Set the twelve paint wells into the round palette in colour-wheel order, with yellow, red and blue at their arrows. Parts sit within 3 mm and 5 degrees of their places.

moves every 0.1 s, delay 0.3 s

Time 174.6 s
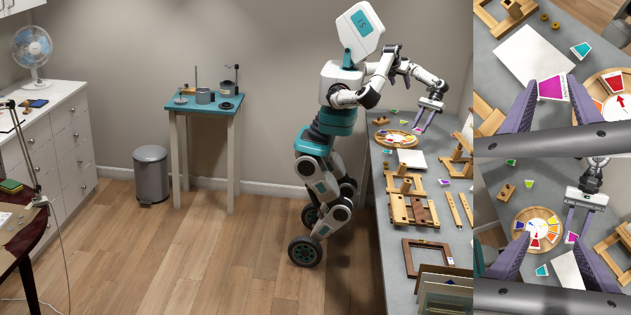C527 R707703852544577547573500431070e643688765 L738765855450577459437500577047e740707951

hold
L500500500
hold
hold
B500500505
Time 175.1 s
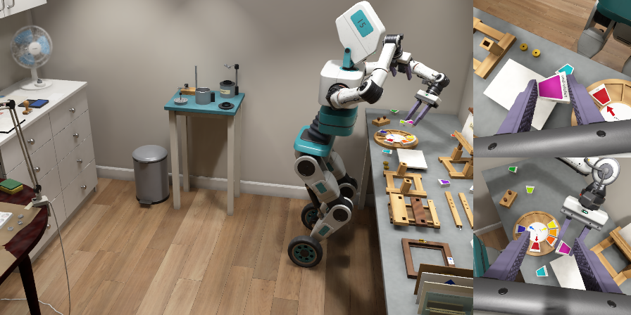C527 R707693853544577547573500431070e646684768 L727755853442577472456500590047e739703942

B500500514
R500500500 B499500525
B498500536
R500500501 B498500545
L500500501 B498500553
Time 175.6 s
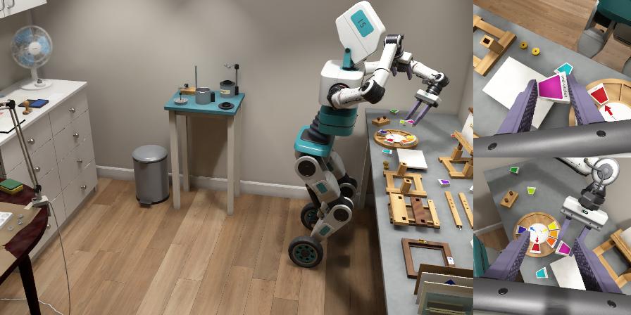C527 R708693855543577548575500433070e648684768 L728755855443576470453500588047e739704944

B498500560
B498500567
L500499501 B497500572
B497500576
B497499578
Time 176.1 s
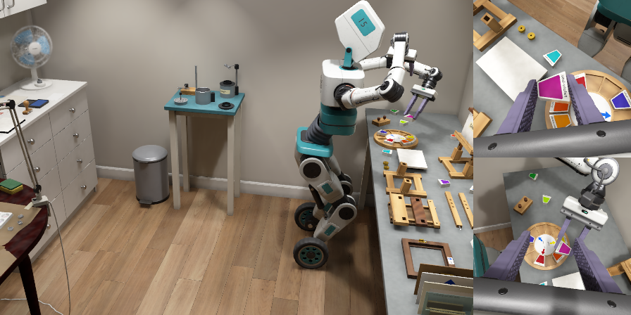C527 R714693871532577555586500449070e670684773 L733756875450576459437500577047e727704963

L500500500 B497499579
R500500500 B497500578
B497500576
B497500573
B497500569
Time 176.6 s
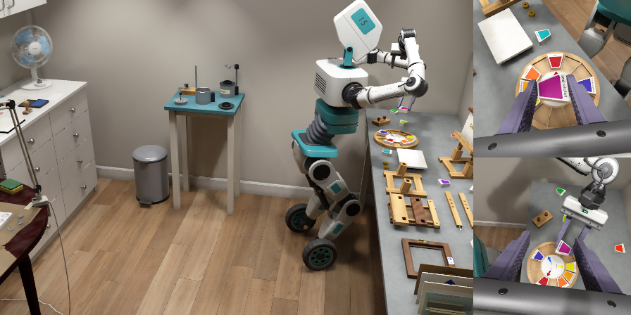C527 R716693896515577562597500476070e702684789 L733755906464576446417500556047e703704988

B498500563
B498500556
B498500548
R500500499 L500500499 B498500539
B499500529
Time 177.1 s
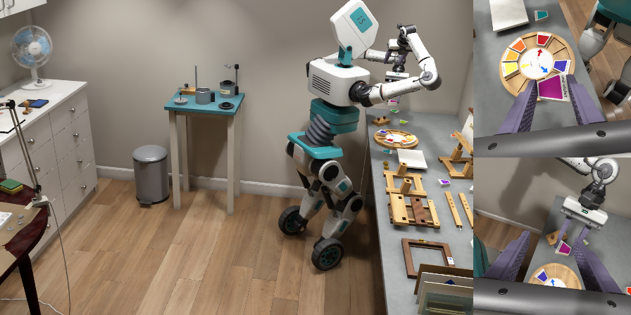C527 R712693918498577564600500502070e726684812 L726755932479576439405500532047e674704999

B499500518
B500500508
R500500499 L500499499
L501500499
hold
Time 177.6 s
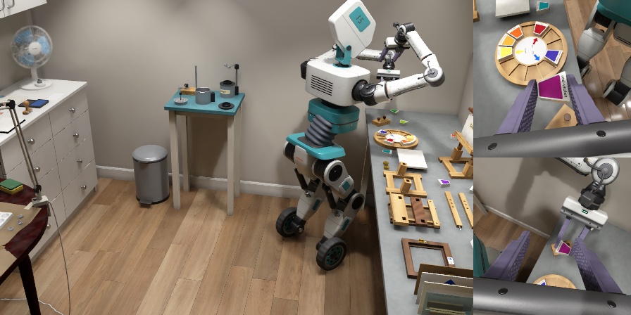C527 R708693927491577563599500514070e736684826 L720756943487576437402500521047e658704999

L500500500
hold
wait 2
Le500511502
Le503523502
Le501525502
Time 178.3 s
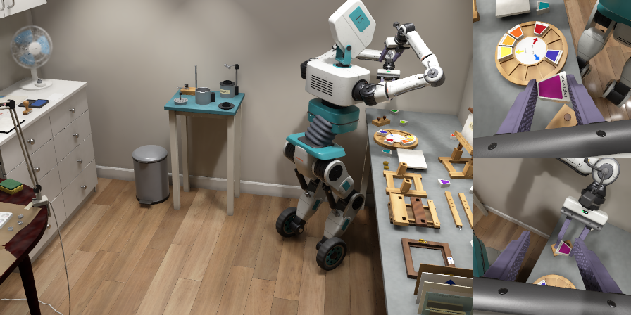C527 R708693927491577563599500514070e736684826 L721756942486576437402500521047e658704999

Le502523500
Le504522499
Le504523496
hold
hold
